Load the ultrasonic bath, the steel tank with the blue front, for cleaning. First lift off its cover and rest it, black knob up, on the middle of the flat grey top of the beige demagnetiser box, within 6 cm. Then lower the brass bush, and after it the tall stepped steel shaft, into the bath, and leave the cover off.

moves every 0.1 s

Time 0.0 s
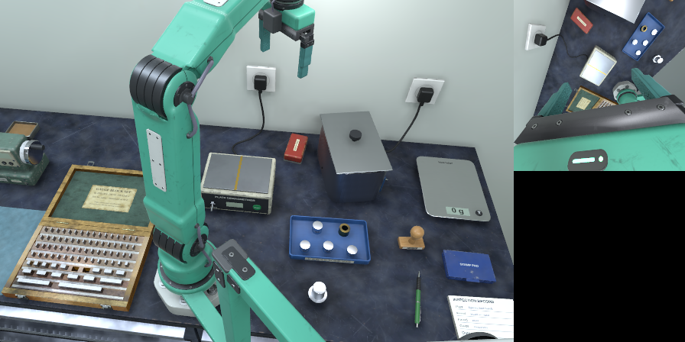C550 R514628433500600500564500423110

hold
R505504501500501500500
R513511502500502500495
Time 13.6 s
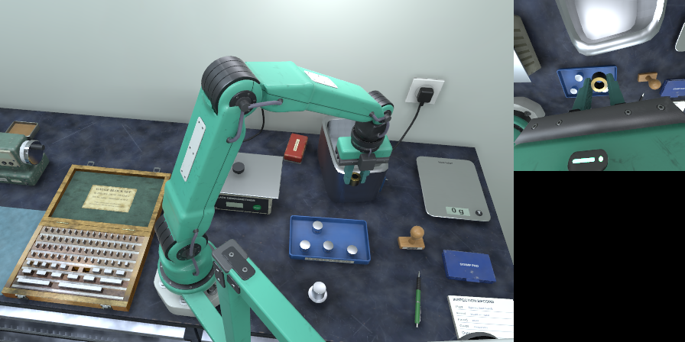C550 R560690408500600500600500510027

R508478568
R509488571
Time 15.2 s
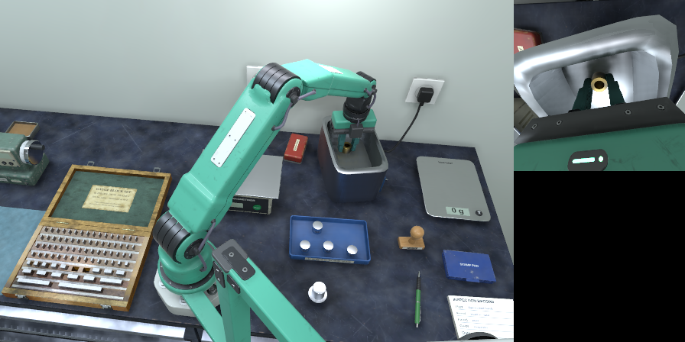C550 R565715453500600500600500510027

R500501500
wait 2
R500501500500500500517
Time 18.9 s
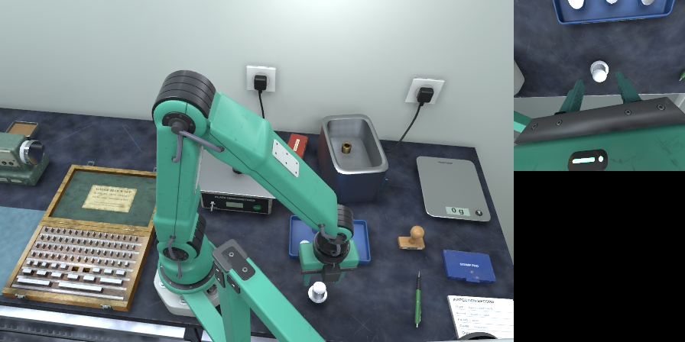C550 R537710348500600500600500510057

hold
hold
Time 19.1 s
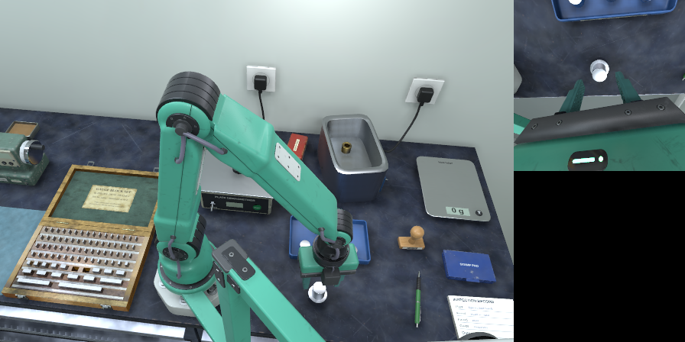C550 R537711347500600500600500510057

R500500500
hold
R500501500
R500508500
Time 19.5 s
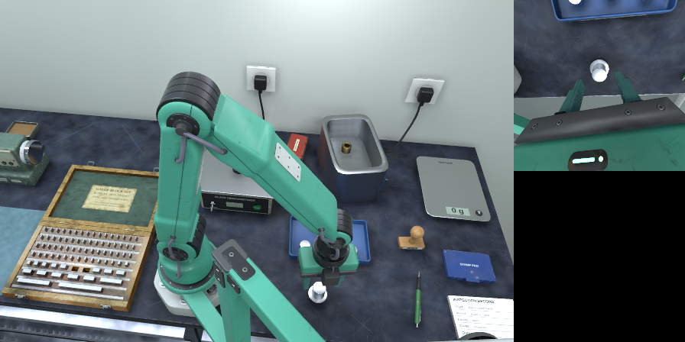C550 R537711347500600500600500510057

R500517500
R500525500
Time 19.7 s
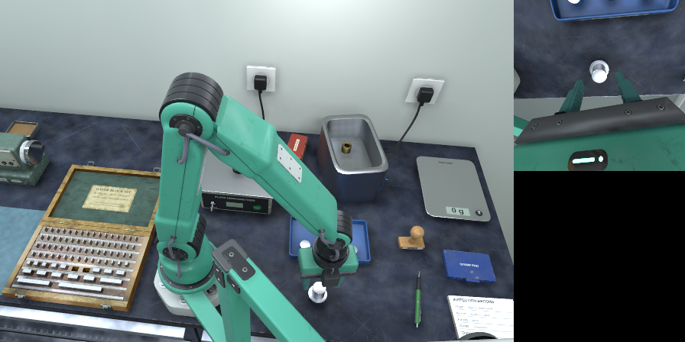C550 R537713347500600500600500510057

R500528500
R500526500
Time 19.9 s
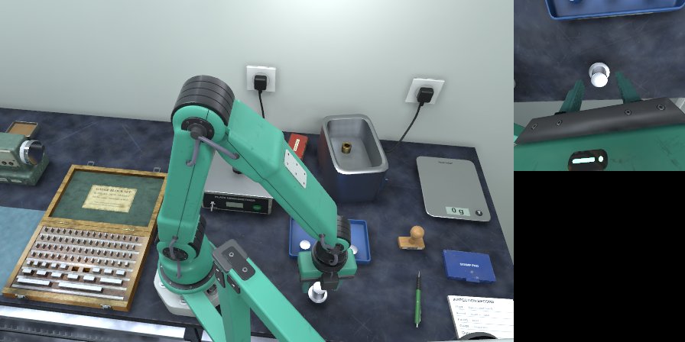C550 R537718347500600500600500510057

R500521500
R500513500
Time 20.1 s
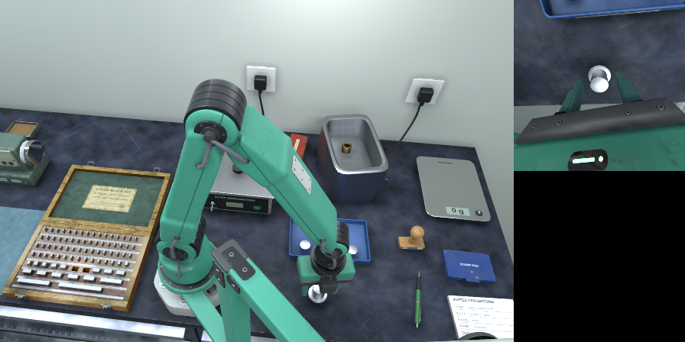C550 R538721347500600500600500510057

R500507500
hold
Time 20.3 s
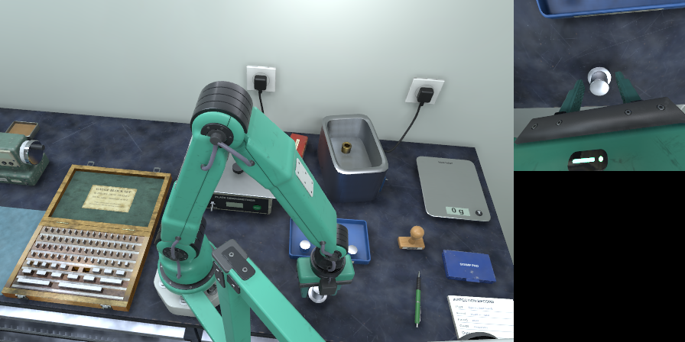C550 R537723347500600500600500510057

hold
hold
R500500500500500500460
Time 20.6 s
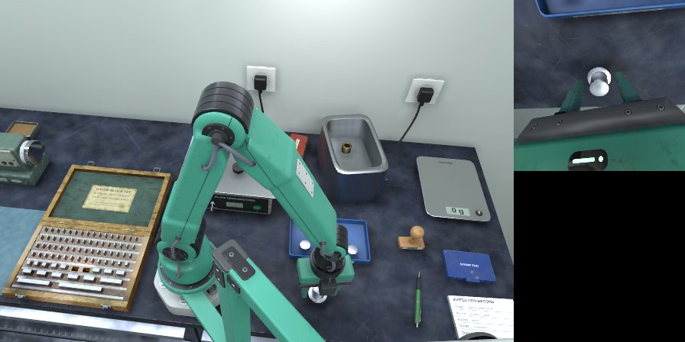C550 R538723347500600500600500510057

R500500500500500500460
R500500500500500500460
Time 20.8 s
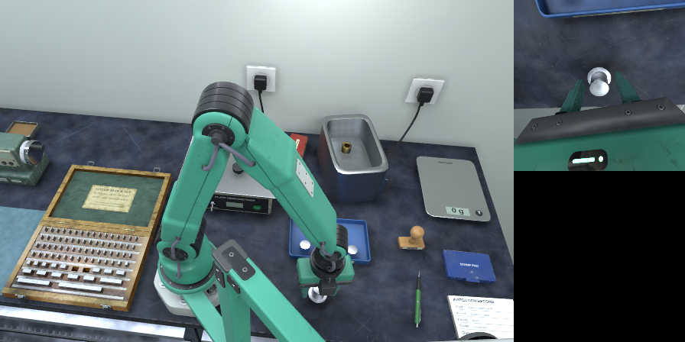C550 R538723347500600500600500510045

R500500500500500500460
R500500500500500500490
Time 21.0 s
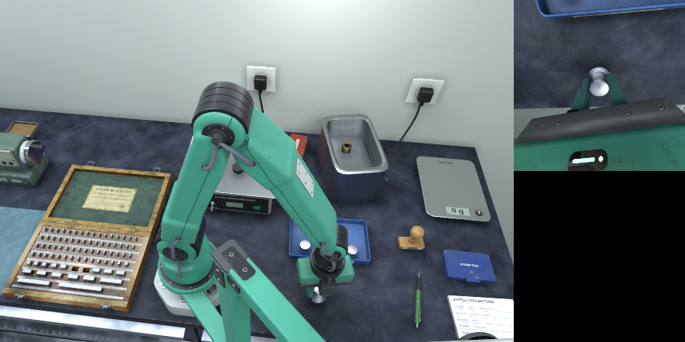C550 R537723347500600500600500510030

R500500500500500500490
R500500500500500500490
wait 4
R500492500
R501482502
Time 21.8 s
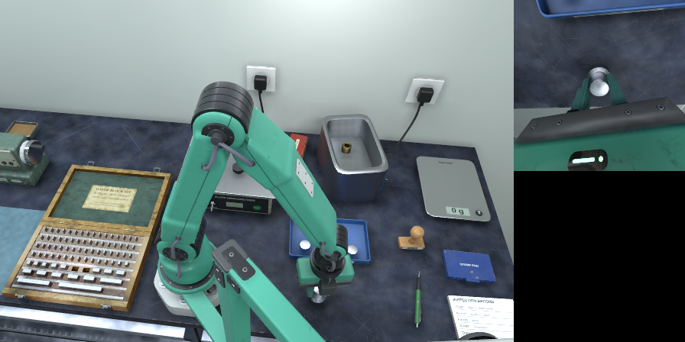C550 R537723347500600500600500510030

R504466510
R508454520
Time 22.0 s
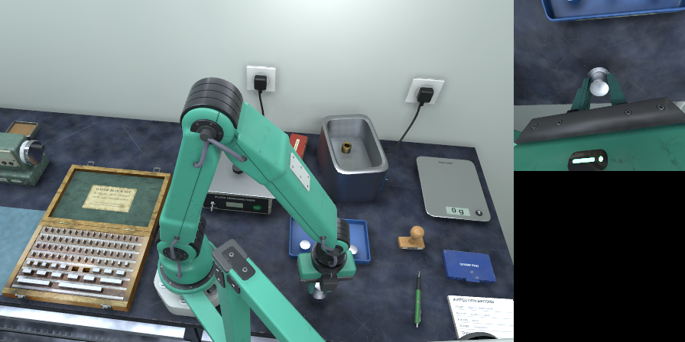C550 R538718349500600500600500510030

R513447534
R516448546
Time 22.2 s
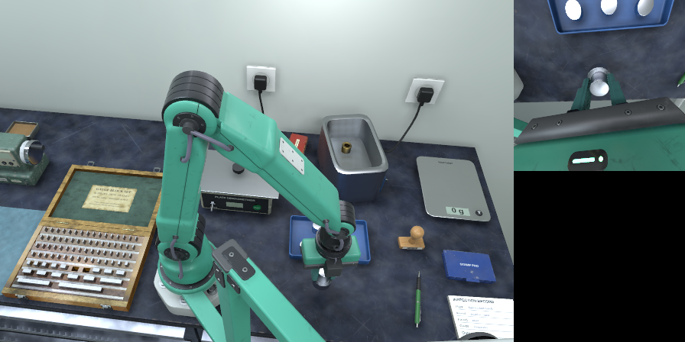C550 R540709354500600500600500510030

R520452556
R522457562
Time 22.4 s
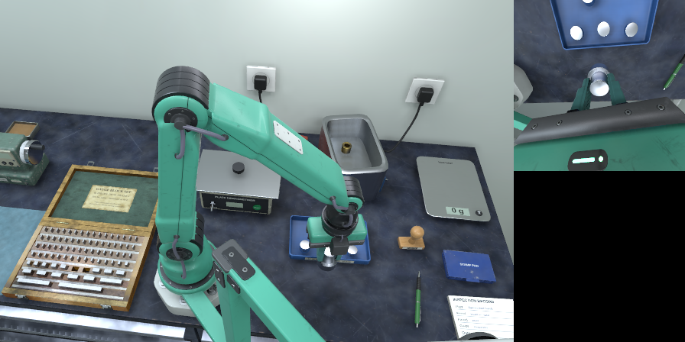C550 R543702362500600500600500510030

R523461565
R524464567
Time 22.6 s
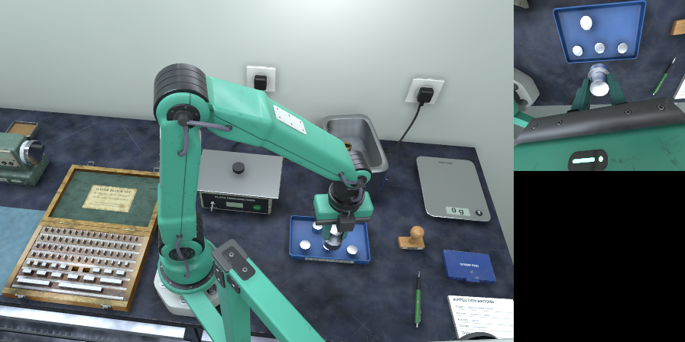C550 R546696372500600500600500510030

R524467569
R525470570
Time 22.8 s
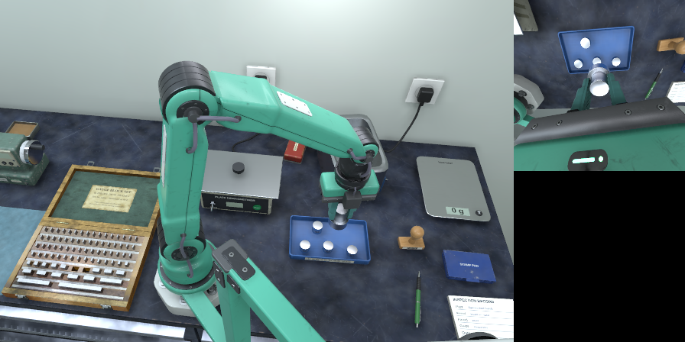C550 R549691383500600500600500510030

R525472571
R526474571
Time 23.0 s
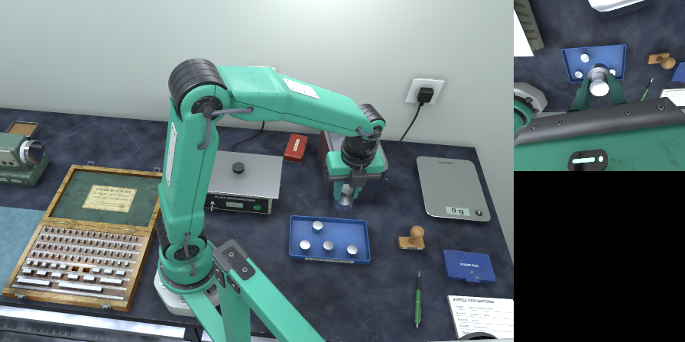C550 R553687394500600500600500510030

R526477572
R526480573
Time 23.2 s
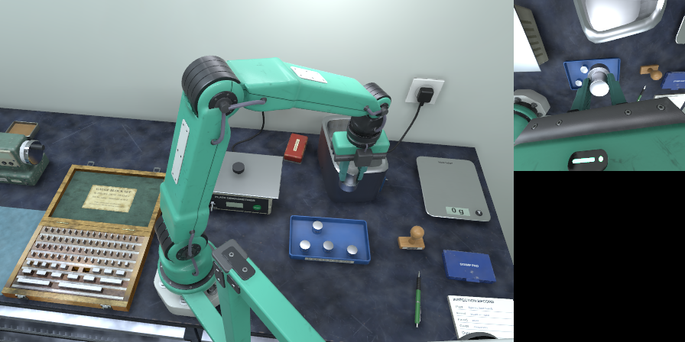C550 R557684404500600500600500510030

R526485574
R526493574
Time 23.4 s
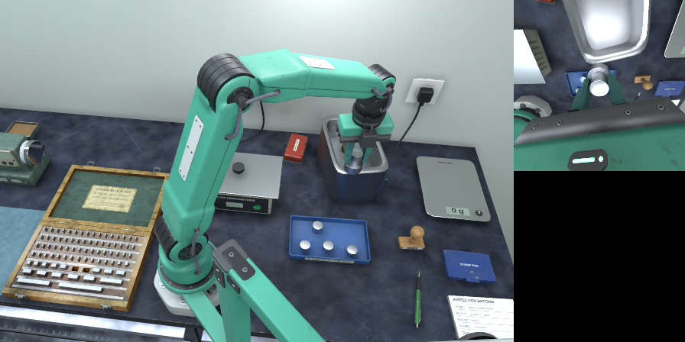C550 R561681416500600500600500510030

R525508570
R522525561
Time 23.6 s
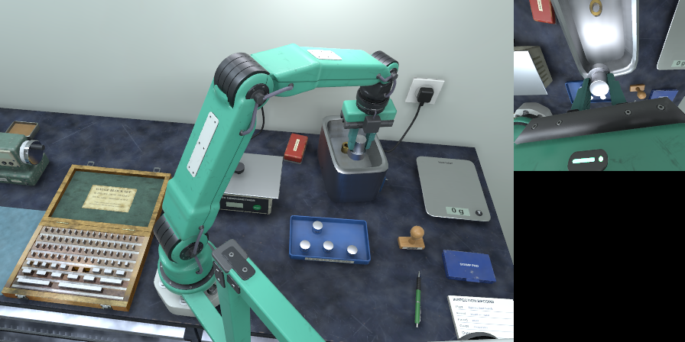C550 R564682426500600500600500510030

R516546544
R509560526
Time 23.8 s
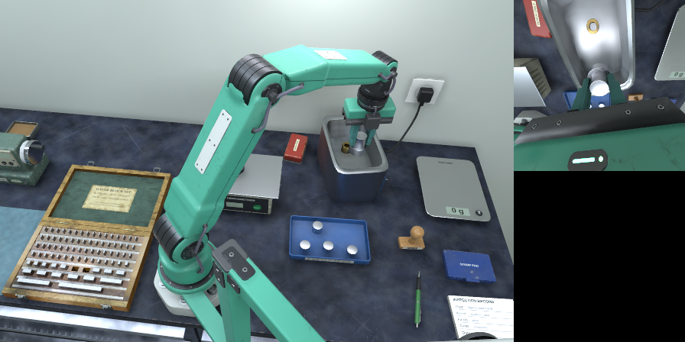C550 R566689433500600500600500510030

R504562512
R502555504
